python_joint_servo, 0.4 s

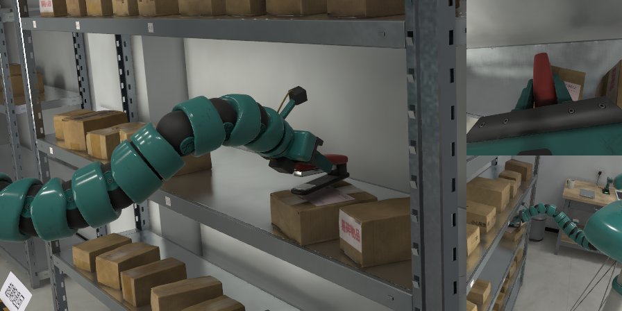R joints -55 19 27 15 62 -25 -30, 747 262 123, 40 74 -54, 88 -48 0, 35. Torso joints 584. Camera 935 -1113 469, -24 95 -22, 97 22 -8
arm.servo_j([-0.960, 0.326, 0.464, 0.263, 1.089, -0.431, -0.520])
arm.gripper.move(0.035)
torso.move(0.584)

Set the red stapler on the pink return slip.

arm.servo_j([-0.948, 0.326, 0.462, 0.262, 1.094, -0.430, -0.532])
arm.gripper.move(0.026)
